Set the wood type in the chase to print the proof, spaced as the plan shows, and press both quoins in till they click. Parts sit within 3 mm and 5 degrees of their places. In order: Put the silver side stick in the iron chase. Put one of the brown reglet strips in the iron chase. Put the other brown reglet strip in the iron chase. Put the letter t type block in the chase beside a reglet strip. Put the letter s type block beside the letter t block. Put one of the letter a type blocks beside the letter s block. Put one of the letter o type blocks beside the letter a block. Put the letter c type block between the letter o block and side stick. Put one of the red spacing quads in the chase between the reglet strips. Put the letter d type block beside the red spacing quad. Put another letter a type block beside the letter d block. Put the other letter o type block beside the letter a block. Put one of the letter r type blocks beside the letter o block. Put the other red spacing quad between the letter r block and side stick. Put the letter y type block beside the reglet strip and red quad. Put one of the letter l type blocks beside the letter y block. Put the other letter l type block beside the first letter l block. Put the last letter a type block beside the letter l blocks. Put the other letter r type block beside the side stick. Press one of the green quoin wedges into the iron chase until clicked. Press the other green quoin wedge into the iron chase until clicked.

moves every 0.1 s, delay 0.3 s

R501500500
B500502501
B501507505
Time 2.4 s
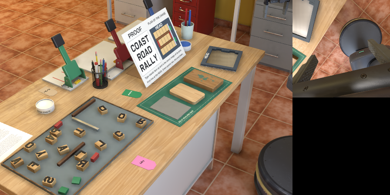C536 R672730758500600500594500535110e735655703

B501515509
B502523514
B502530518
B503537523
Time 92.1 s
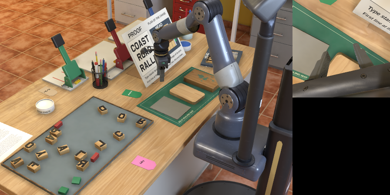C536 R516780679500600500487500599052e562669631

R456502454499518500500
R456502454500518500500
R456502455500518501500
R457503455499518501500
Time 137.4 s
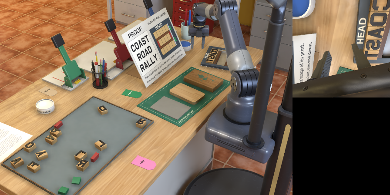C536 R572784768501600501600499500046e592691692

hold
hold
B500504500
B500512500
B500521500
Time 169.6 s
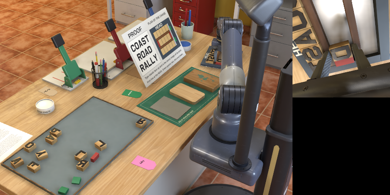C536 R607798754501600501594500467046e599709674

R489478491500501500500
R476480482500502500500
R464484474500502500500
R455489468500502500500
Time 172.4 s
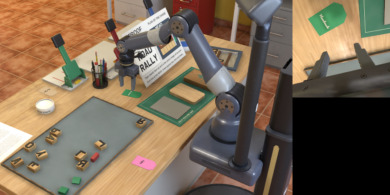C536 R475783661500600500584500446055e538680624

R450504464500502501500
R451504465500503501500
R453504467
R458504470499502501500
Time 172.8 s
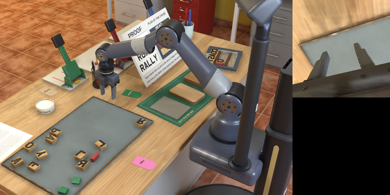C536 R453785646501600501582500443055e525690617

R466503475499502500500
R477502483
R486501490500501501500
R495500496
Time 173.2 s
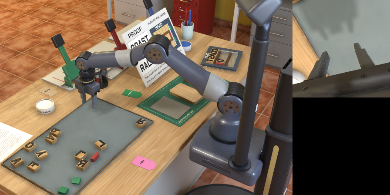C536 R434787632501600500580499440055e513705612

hold
R501499501
hold
B500501500
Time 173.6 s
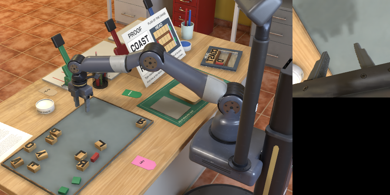C536 R431788629500600500579500439055e511709611

B500508500
B500521500
B500535500
B499547500
B499555500
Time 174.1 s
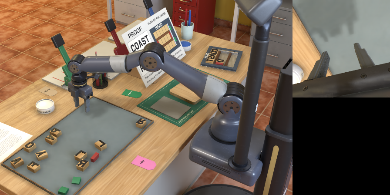C536 R429788628500600500579500439055e509709607

B500558500
B500558500
B499554500
B499546500
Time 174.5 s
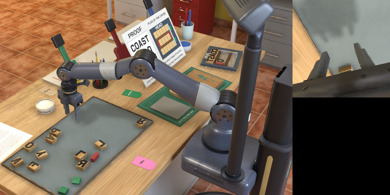C536 R418788610500600500579500439055e496709588

B500535500
B500522500
hold
hold
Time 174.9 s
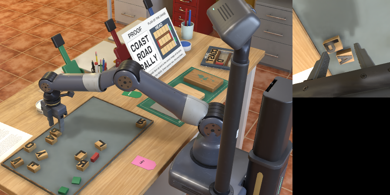C536 R404788589500600500579500439055e485709571

hold
hold
hold
hold
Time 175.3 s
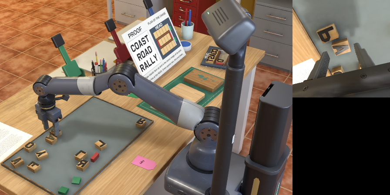C536 R403788588500600500579500439055e484708569

hold
R499504498500499500495
R497510497500498500500
R497513497500498501500
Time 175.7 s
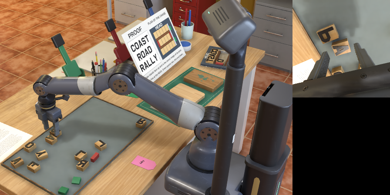C536 R403788588500600500579500439054e483709569

R498514498
R500511499
R501509500
R502506500
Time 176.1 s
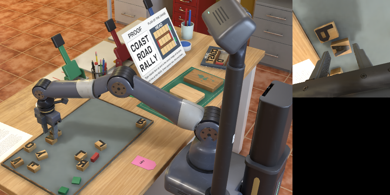C536 R402794587500600500581500441050e482712569

R501504500
hold
hold
R501499500500500500485
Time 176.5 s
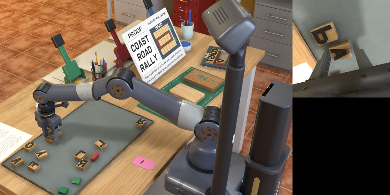C536 R402797587500600500581500441050e481713569

hold
hold
hold
hold
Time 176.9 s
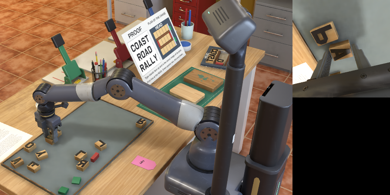C536 R401797587500600500581500441041e481714569

hold
hold
R502499501
R503499502
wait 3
R501492500
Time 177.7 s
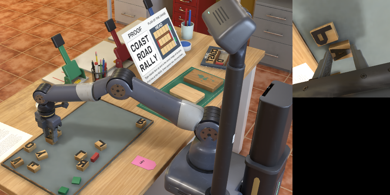C536 R402797587500600500581500441041e481713569

R501485500
R503478501500499500500
R507476504500497500500
R517475512500491500500
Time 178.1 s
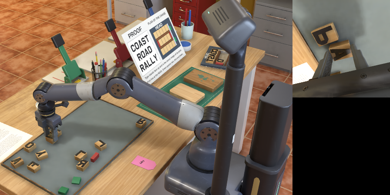C536 R402794587500600500581500441041e482712569

R530478520500484500500
R541480527500477500500
R549483532500473499500
R552486535500471499500
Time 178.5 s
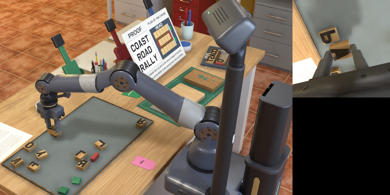C536 R409784592500600500588500452041e488701571

R553487536500470500500
R553491535500471500500
R553495535501471499500
R553498536501470499500
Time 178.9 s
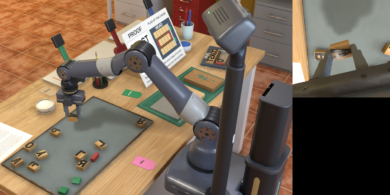C536 R430778607499600500600501494041e502685576

R554499536500470499500
R553502535500470499500
R553504536501470500500
R553505536501470500500
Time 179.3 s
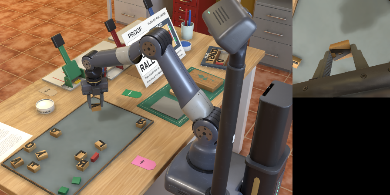C536 R453777623500600500593500537041e515677582

R551505534500471499500
R546506531500474499500
R538506526501478500500
R526504517501485500500
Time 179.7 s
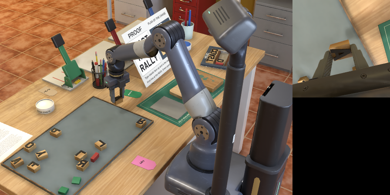C536 R478780640500600499564501577041e526673588

R516502511500491499500
R507501505500496499500
R502500501
hold
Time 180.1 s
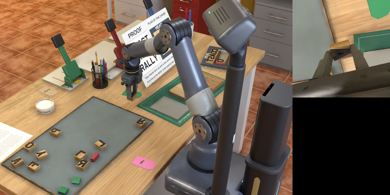C536 R488782647500600500548500588041e531673593

hold
hold
hold
R500499499
hold
R500500499
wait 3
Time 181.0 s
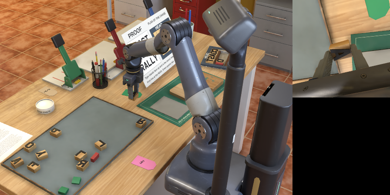C536 R488782647500600500547500588041e531673593

B500497500
B500488500
B500476501
B501463501
B501453501
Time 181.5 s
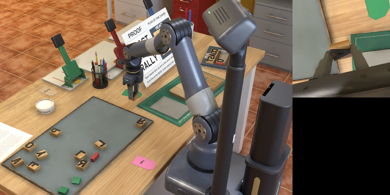C536 R489782648500600500547500588041e532673594

B501446501
B500440501
B500436501
B501438501
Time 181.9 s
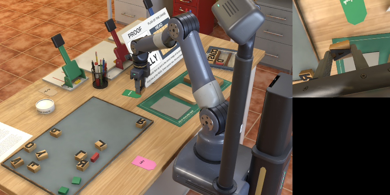C536 R499782665500600500547500588041e542673610

B501441502
B501447501
B500455501
R500499499 B500465501
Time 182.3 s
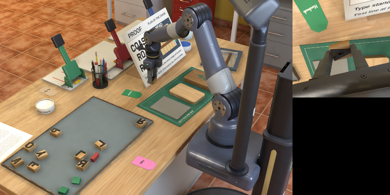C536 R514782687500600500546500589041e557673633

B500477501
B501490500
hold
hold
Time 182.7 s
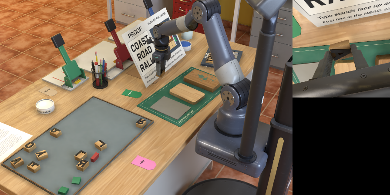C536 R523782701500600500546500589041e566673646

hold
hold
R506498503500497500500
R513497508500494500500
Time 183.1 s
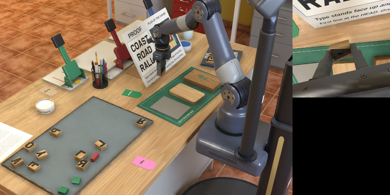C536 R522782701500600500546500589041e566673647

R523496515500488500500
R532495521500483500500
R542494528500477500500
R549494533500473500500
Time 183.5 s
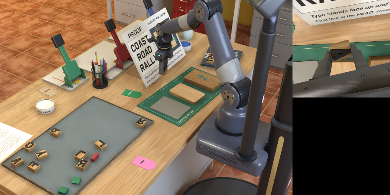C536 R528781704500600500537500593041e568673648

R552496535500472500500
R552498535501471499500
R552499535501471499500
R552501535500471499500
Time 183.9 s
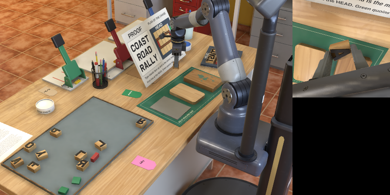C536 R550779720499600499495501600041e577673654

R551503535500471500500
R552505535501470500500
R551506535501470499500
R550507535501471499500
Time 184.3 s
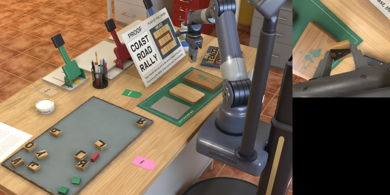C536 R573780736499600499452500588041e587678663

R550509535500471500500
R550511533500472500500
R542510528501476499500
R535509524501479499500
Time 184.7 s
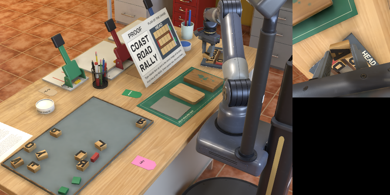C536 R593783750500600499422500563041e596688674

R524506517501485500500
R515504509500492500500
R506501504500496500500
hold
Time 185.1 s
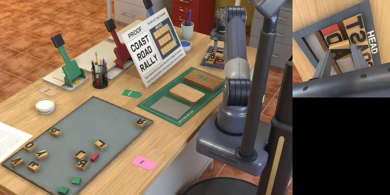C536 R608787761500600500407500537041e604698681

R500499499
hold
hold
hold
R499499498
